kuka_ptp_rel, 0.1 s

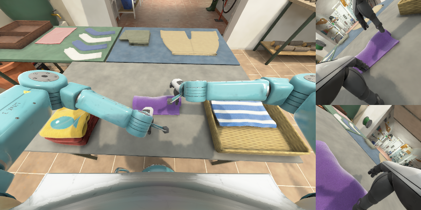R joints 84 36 -98 116 24 -70 85, 516 -88 886, 17 3 -99, 97 18 17, 93, tips 15 -7 124, 21 102 125, 4 100 125. L joints 83 20 -111 124 32 -91 114, 376 42 828, -5 0 -100, -100 -1 5, 93, tips 15 7 124, 22 -101 125, 4 -100 126. Torso joints 288. Base. Head 0 56. Camera 147 0 1331, 56 0 -83, 0 -100 0

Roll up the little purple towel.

R: PTP_REL {A1 0.06, A2 -0.02, A3 0.10, A4 -0.07, A5 0.72, A6 0.01, A7 -0.19}
R: GRIP(95.0)
L: PTP_REL {A1 0.89, A2 0.95, A3 0.67, A4 1.22, A5 0.94, A6 -0.33, A7 -0.42}
L: GRIP(95.9)
